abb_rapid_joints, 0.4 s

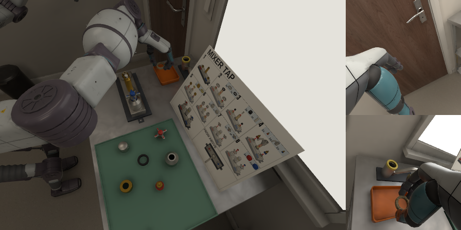R joints 138 21 -98 83 65 -93 98, 901 -33 83, -1 0 -100, 80 -60 -1, 34, tips 21 31 153, 33 85 154, 8 85 154. L joints 91 67 -19 108 69 -97 24, 706 475 203, 0 0 -100, -100 0 0, 119, tips 22 14 152, 30 -130 154, 6 -130 154. Torso joints 275. Base. Camera 691 -611 618, 23 47 -85, 91 -41 2
T_ROB_R: MoveAbsJ [137.8,20.9,-98.0,82.7,65.0,-93.0,97.7], vmax, fine, tool0;
T_ROB_R: g_MoveTo 33.9;
T_ROB_R: Set_thumb [21.3,30.7,152.8];
T_ROB_R: Set_index [33.2,84.9,154.4];
T_ROB_R: Set_middle [8.4,85.1,154.0];
T_ROB_L: MoveAbsJ [91.2,66.6,-19.0,108.0,68.9,-97.1,24.2], vmax, fine, tool0;
T_ROB_L: g_MoveTo 119.0;
T_ROB_L: Set_thumb [21.5,13.7,151.9];
T_ROB_L: Set_index [29.9,-129.7,153.6];
T_ROB_L: Set_middle [5.8,-130.2,154.5];
Set_torso [274.9];
Set_base [0.0,0.0,0.0];

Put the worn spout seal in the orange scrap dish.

T_ROB_R: MoveAbsJ [135.5,18.3,-98.7,77.5,63.0,-90.0,96.7], vmax, fine, tool0;
T_ROB_R: g_MoveTo 18.9;
T_ROB_R: Set_thumb [22.3,40.5,151.0];
T_ROB_R: Set_index [32.9,80.4,153.4];
T_ROB_R: Set_middle [8.2,79.7,152.3];
T_ROB_L: MoveAbsJ [90.5,66.7,-19.0,108.1,68.8,-96.6,24.2], vmax, fine, tool0;
Set_torso [279.1];
